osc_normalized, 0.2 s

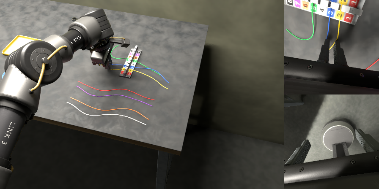R 457 0 992, 0 0 -100, 0 -100 0, 110. L 560 751 873, 18 18 -97, -68 -68 -26, 12. Camera 308 15 1602, 30 57 -77, 87 -49 -1

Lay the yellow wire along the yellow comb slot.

[0.000, 0.000, 0.000, 0.000, 0.000, 0.000, -1.00, 0.000, 0.000, 0.000, 0.000, 0.000, 0.000, 0.79]
